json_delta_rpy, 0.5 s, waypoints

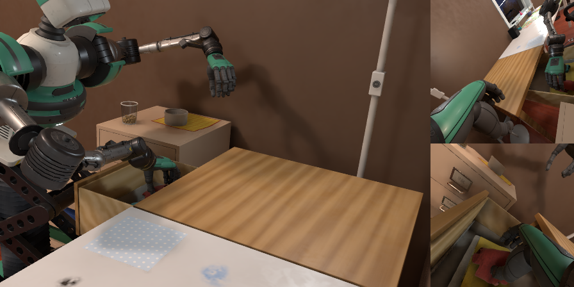R 360 151 88, 5 22 -97, 21 95 23, 54, tips 15 13 125, 21 83 126, 4 82 126, -12 81 122, -28 83 110. L 439 400 343, 15 -18 -97, -61 76 -24, 50, tips 15 -15 124, 21 -79 125, 4 -80 125, -13 -80 122, -27 -82 109. Base. Camera 892 -984 670, -29 90 -33, 94 33 7

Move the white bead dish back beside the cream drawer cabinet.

{"right": {"position": {"x": 2.3, "y": 8.8, "z": 4.9}, "rotation": {"roll": 5.9, "pitch": -1.4, "yaw": -0.1}, "grip": 0.48, "thumb": {"thumb_x": 0.0, "thumb_y": 6.0, "thumb_z": -0.2}, "index": {"index_x": 0.0, "index_y": -4.0, "index_z": -0.5}, "middle": {"middle_x": 0.0, "middle_y": -2.7, "middle_z": -0.3}, "ring": {"ring_x": 0.0, "ring_y": -5.4, "ring_z": 0.0}, "little": {"little_x": 0.0, "little_y": -5.4, "little_z": -0.3}}, "left": {"position": {"x": 0.0, "y": 0.1, "z": -0.2}, "thumb": {"thumb_x": 0.2, "thumb_y": 0.4, "thumb_z": -0.1}, "index": {"index_x": 0.1, "index_y": -0.1, "index_z": 0.0}, "middle": {"middle_x": -0.1, "middle_y": -0.6, "middle_z": -0.1}, "ring": {"ring_x": 0.0, "ring_y": -0.2, "ring_z": 0.0}, "little": {"little_x": 0.2, "little_y": -0.5, "little_z": 0.2}}, "base": {"forward": -0.6, "left": -0.3, "turn_left": 0.0}}
